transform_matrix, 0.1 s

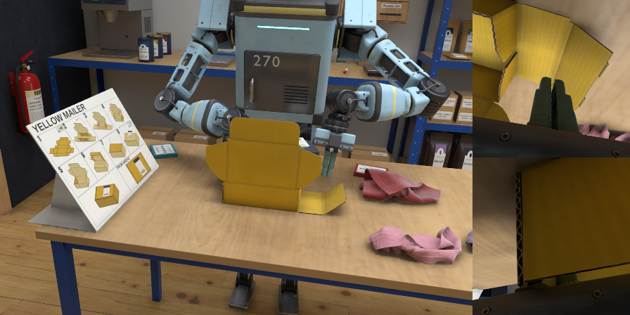R 479 -106 26, 60 0 -80, 0 100 0, 9. L 445 178 93, 31 -10 -95, -1 99 -11, 3. Base. Camera 1558 99 571, -91 -15 -38, -18 98 3
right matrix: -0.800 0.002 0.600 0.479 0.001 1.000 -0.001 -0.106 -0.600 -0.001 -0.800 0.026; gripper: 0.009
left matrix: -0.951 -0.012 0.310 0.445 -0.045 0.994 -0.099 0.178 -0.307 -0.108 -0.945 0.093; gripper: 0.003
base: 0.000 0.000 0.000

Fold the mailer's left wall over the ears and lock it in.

right matrix: -0.793 0.009 0.609 0.479 0.008 1.000 -0.004 -0.106 -0.609 0.002 -0.793 0.019; gripper: 0.002
left matrix: -0.988 -0.019 0.151 0.454 -0.047 0.982 -0.184 0.229 -0.145 -0.189 -0.971 0.081; gripper: 0.000
